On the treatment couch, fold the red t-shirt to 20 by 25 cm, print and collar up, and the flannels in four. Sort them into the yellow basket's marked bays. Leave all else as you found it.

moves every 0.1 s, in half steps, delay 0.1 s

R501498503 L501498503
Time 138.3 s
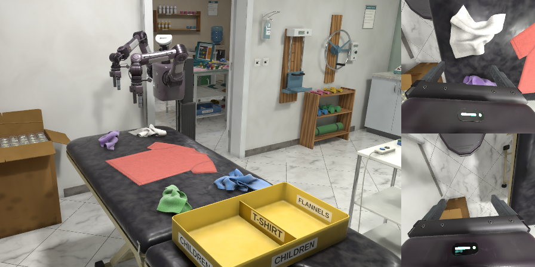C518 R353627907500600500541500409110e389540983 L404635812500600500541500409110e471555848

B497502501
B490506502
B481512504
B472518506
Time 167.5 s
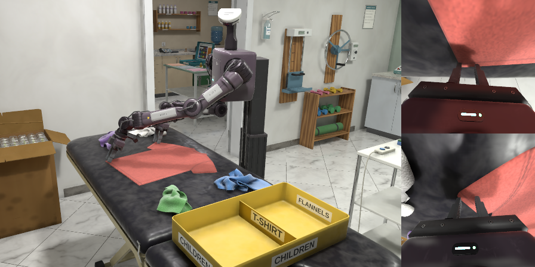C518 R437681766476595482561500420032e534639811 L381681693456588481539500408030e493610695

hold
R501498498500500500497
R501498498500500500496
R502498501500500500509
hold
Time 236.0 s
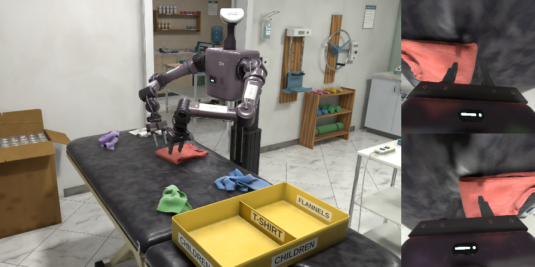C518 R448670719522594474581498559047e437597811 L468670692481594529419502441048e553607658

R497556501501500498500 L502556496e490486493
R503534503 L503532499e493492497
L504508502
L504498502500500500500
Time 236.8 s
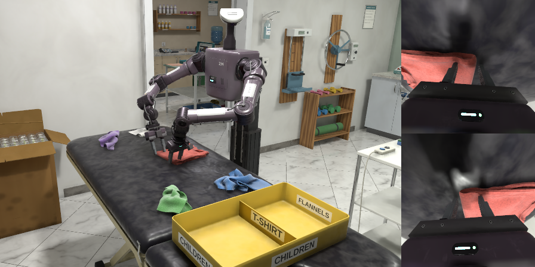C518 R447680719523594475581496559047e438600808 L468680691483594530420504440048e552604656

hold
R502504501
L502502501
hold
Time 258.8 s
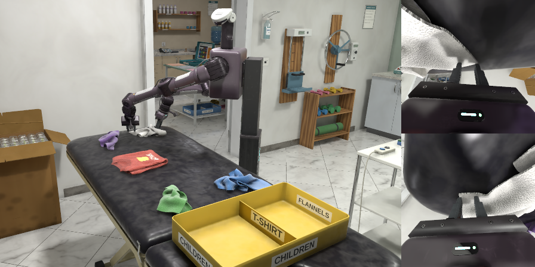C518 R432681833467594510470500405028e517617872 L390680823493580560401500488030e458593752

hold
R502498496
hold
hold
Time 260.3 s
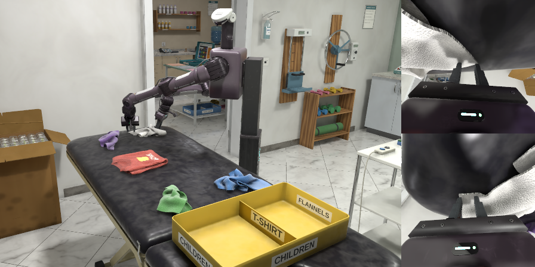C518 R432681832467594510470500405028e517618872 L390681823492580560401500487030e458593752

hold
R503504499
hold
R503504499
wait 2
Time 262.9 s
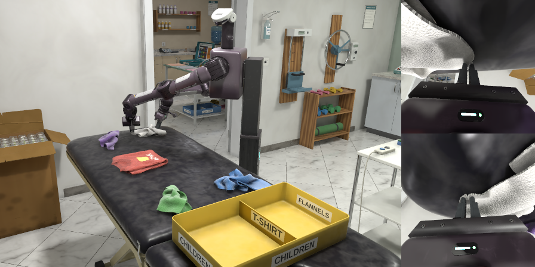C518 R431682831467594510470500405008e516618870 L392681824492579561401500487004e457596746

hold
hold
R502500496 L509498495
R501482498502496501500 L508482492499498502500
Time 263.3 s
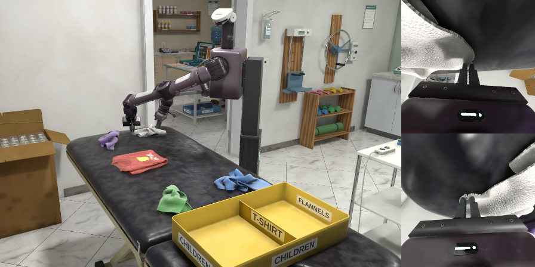C518 R431682831467594510470500405008e516618870 L392681823493579561401501487003e457597745

R498460499504492502500 L507460490
R494438499505488504500 L505438483500498504500
R494428499508484506500 L506426481502496505500
R493430501511482505500e467466512 L506428476501496507500
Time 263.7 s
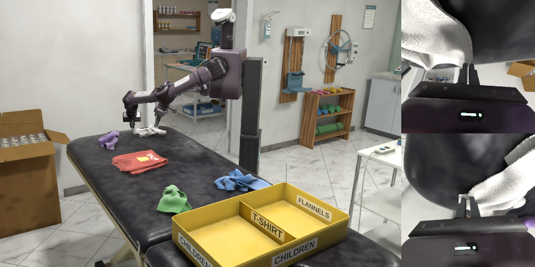C518 R430672831464593510477502403008e514617871 L393672821489579560401498485003e455600733

R488434502511478505500e461450525 L504434476501496507500
R485440504513474506500e468448528 L502440475503494508500
R485444504514474508500e478450525 L502444475503494508500
R486446503514472508500e483452525 L504446471502494510500
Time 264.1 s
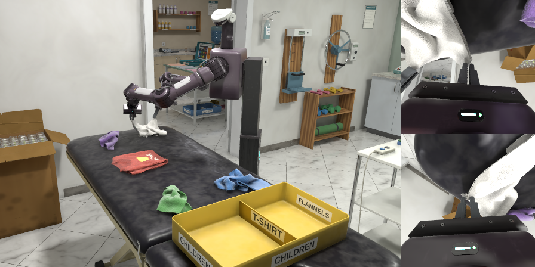C518 R427658831457590512494511401008e508608875 L393658816482578560402493481003e455601719

R486448503514470508500e486452527 L505448469502494510500
R486450503516470509500e488448528 L503450468502492510500
R484450502516468509500e490442528 L503452468502492510500
R484452502514468508500e495444526 L503454468502492512500
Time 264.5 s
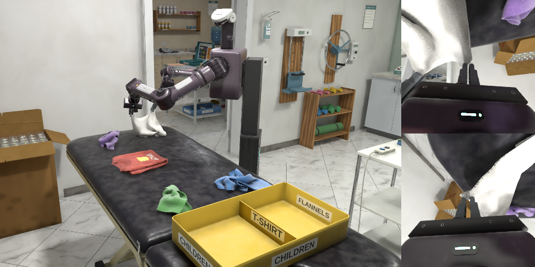C518 R423647832449585512516523404008e505597881 L393646809474575561404486475003e456601708

R484452502514470508500e498452521 L503454468500492511500
R486452503514470508500e503464519 L504452471501494509500
R486452503514470508500 L504454471502494510500
R486452503513472510500 L503454468502492510500
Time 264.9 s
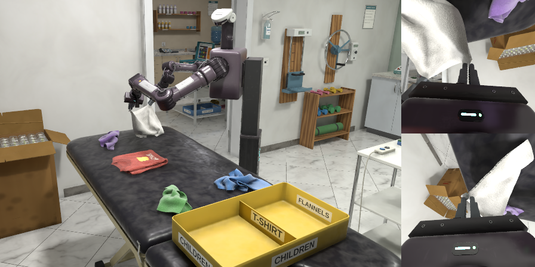C518 R419637833441581508536534413008e505586886 L393636802465572559407479470003e458599700

R487452501513472510500 L502454470502492510500
R488452502514472508500 L504454471501494509500
R487454501514472508500 L504454471501494509500
R486456503514472508500 L502454470502492510500
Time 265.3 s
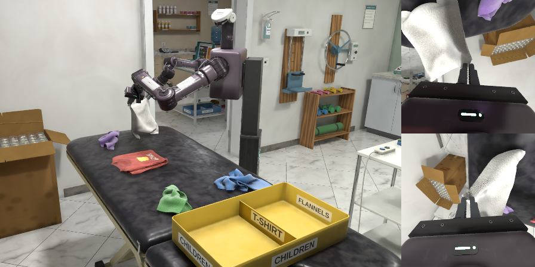C518 R416626833435576502551546427008e507582889 L394626795457569558410473465003e460598693

R487456501514472508500 L502456470502492510500
R487456499513472510500 L504456471502494510500
R488458502513472510500 L504458471501494509500e506482476
R488458502514472508500 L504458471501494509500
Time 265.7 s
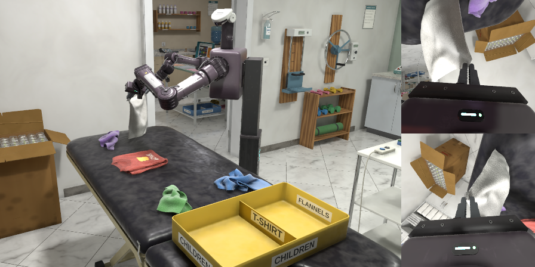C518 R412617833430572496562556445008e509578892 L394617789449565557414467460003e462595686

R488458502514472508500 L503458473501494509500
R488464502512474507500 L503464473501494509500
R491468501512476507500 L504468476503494508500
R494474499510482507500 L503474482502494505500
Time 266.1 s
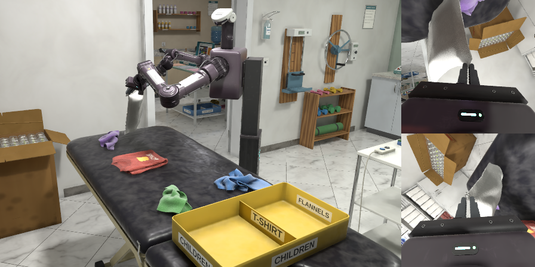C518 R409609834428568488568565465008e511575894 L394609783442561555419462456003e464591681

R496480500507488505500 L504480486500496504500
R499488502504492502500 L501488492
hold
hold
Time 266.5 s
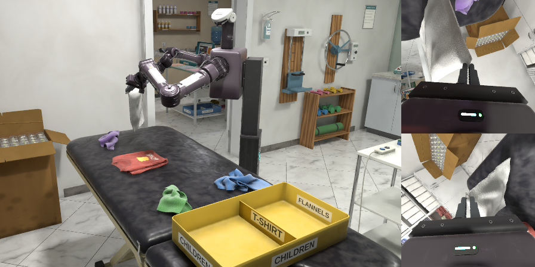C518 R408605834428567485569568474008e512574894 L394606780440559554421461454003e465590678

hold
hold
hold
L504498500
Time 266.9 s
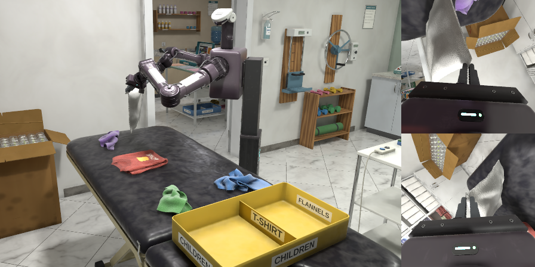C518 R408606834428567485569568474008e512574894 L394606780440559554420461454003e465590679

R504500502
L504498500
hold
hold
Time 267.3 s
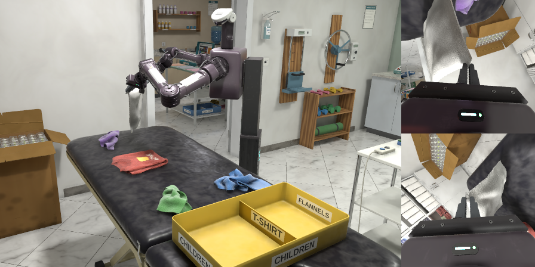C518 R408606834428567485569568474008e512574895 L395605780440559554420461454003e465590678

hold
hold
hold
hold
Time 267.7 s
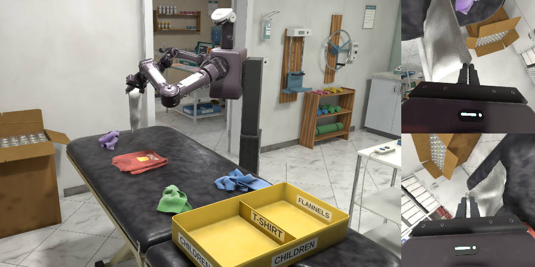C518 R408606834428567485569568474008e512574895 L395606780440559554420461454003e465590678

hold
hold
hold
hold
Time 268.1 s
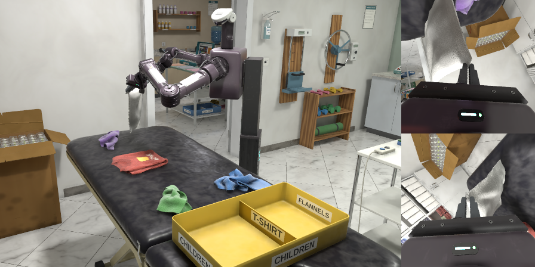C518 R408606834428567485569568474008e512574895 L394606780440559554420461454003e465590678

hold
hold
hold
hold
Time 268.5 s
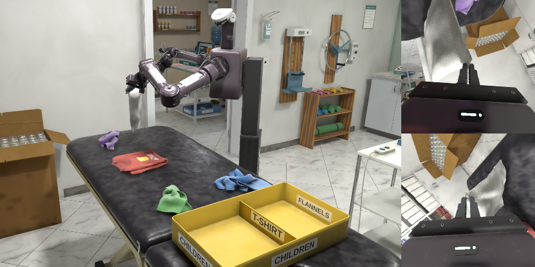C518 R408606834428567485569568474008e512574895 L394605780440559554420461454003e465590678

hold
hold
hold
R504502500497500497500 L499500493498508504500
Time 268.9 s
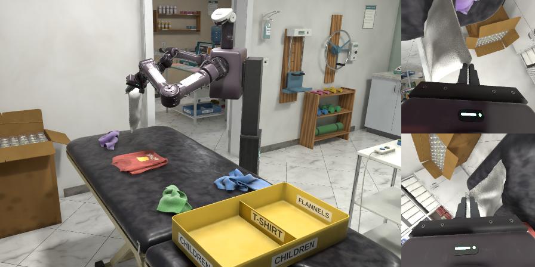C518 R408606834428567485569568474008e512574895 L394606780440559554420461454003e465590678

R505506498497500492500 L497506488495518507500
R506510496497500488500 L495512482491526505500
R507514494497502488500 L496516479491532505500
R507518494497502488500 L499518478491532505500
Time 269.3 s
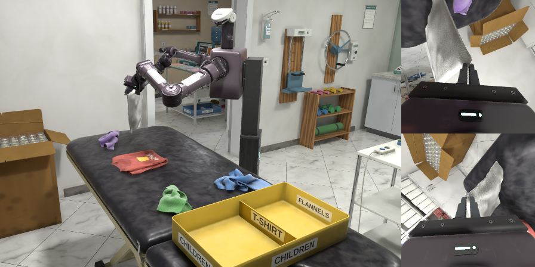C518 R409608833432572483573562472008e511573894 L393607778446559560416456468003e467589676

R508522497497500486500 L502520475491528505500
R511522496496500485500 L507522479492524503500
R511524496497502488500 L506526481491520501500
R510526498498502488500 L506528481492514499500
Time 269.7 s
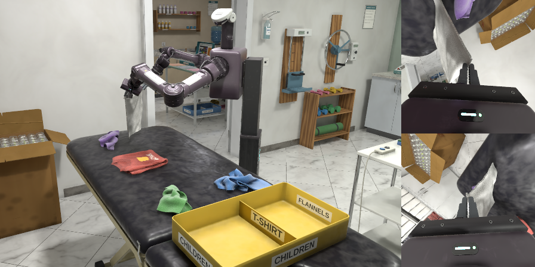C518 R410612831440577480579554470003e508574892 L394612774458561567412453489003e470588672

R510528498498502488500 L509528480492510499500
R513530499498500488500 L511532479493504497500
R518534499498500488500 L515534480493500495500
R525538502498502490500 L522536483494498493500
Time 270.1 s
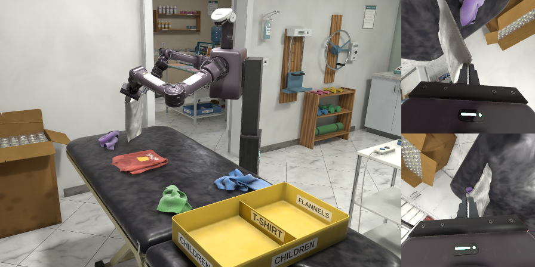C518 R412619829447582478583546470003e506575890 L395619771465565568411455497003e471588671

R533540505499502491500 L528538486495498491500
R535538504501502492500 L530538487495498491500
R535536504501502492500 L530536485495498491500
R534532502499502491500 L531534483495498491500
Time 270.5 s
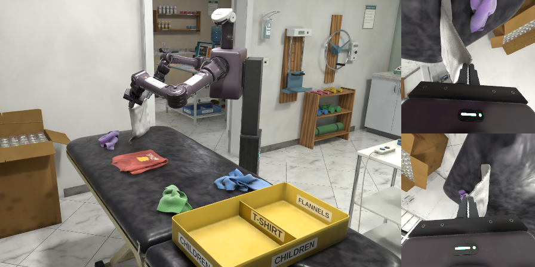C518 R418627827452584476586540469003e507579890 L401627769469568566408460497003e474589669

R537532501499502491500 L531532483494498493500
R537530501501502492500 L533530484494498493500
R539530501501502494500 L536530483494498493500
R541528500501502494500 L536528483494498493500
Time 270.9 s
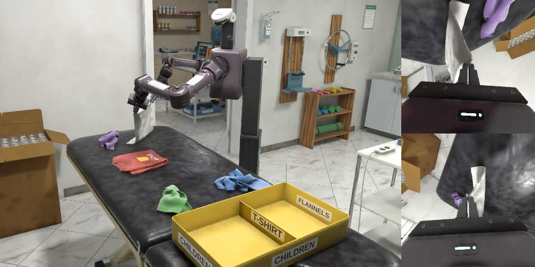C518 R424634826457587475588535468003e509581891 L408634767473570565406465498003e477589667

R542526498501502492500 L536528483494498493500
R540528498501500492500 L537528481494498493500
R539528500501500494500 L537526481494498493500
R541528500501502492500 L536526483495498491500
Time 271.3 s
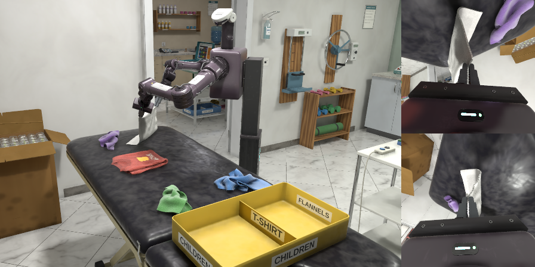C518 R432640823461588474590530468003e512584892 L416640765476573564405470499003e480588664

R541526500501502492500 L536526483495498491500
R540526498501502492500 L537528481494498493500
R542528498499500491500 L538526482494498493500
R542526498499500491500 L538526484495498491500
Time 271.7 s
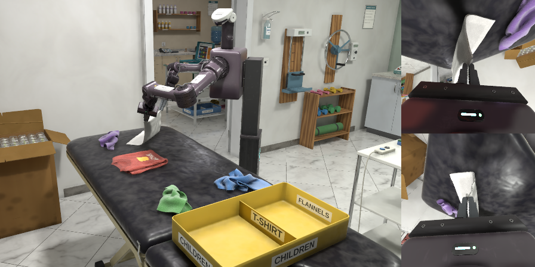C518 R440646821466590473591525467003e515586893 L424646763481575563403476499003e484587661

R542526498500502489500 L538526484495498491500
R542524498500502489500 L537526481495498491500
R542524498499500491500 L538526482493498491500
R539522500501500492500 L536522483493498491500
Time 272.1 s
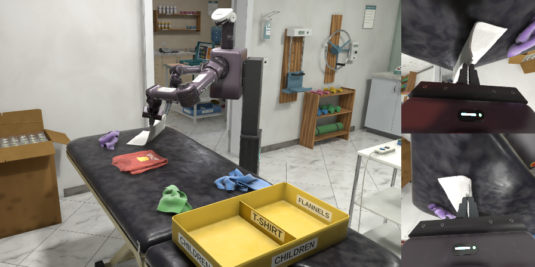C518 R448651819472591471593518467003e517588894 L432651761485577562402482499003e487585659

R537520501501500492500 L531520483494498493500
R530518500501502492500 L526516485494498493500
R523512503501502494500 L521512487
R515506506 L511506490
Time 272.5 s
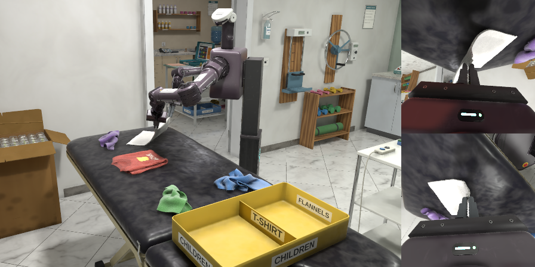C518 R455655817477592470593512466003e519590894 L438655759490579561401487499003e488584658

R509502508503500499500
hold
hold
hold
R491496507 L488496493494498498500
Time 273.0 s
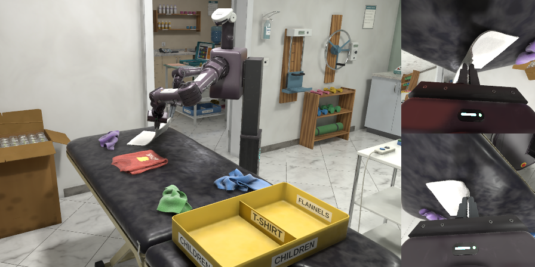C518 R456655817477592469593512466003e520590894 L439656759490579561401488500003e489584657

R474494504503500497500e467490486 L472492494
R458492506504500495500 L458492497493500495500e468520523
R449494508504502495500 L448494499493500495500
R446502514 L443500506495498496500
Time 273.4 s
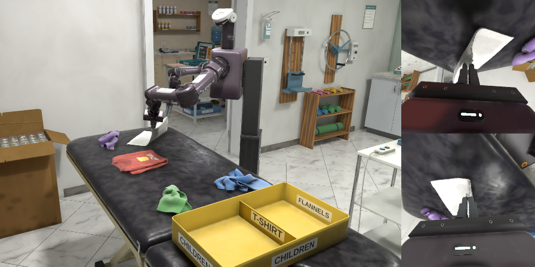C518 R448654817479593470594510467003e514589892 L433654759492580559400490500003e485587660

R447508516503500499500 L444508509
R447512521503500499500 L447514512496498498500
R448518524502500496500 L449518513
R451524523500500496500 L450524511495500496500
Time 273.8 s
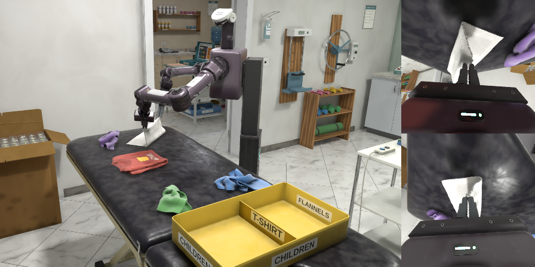C518 R436657820481594471594508467003e507589887 L420657762493581558400492500003e478593668

R455528520500500496500 L452528510
R457534519500502496500 L455534509495498496500
R462538518501502494500 L457538508494498493500
R464542517501500494500 L462542508495498491500
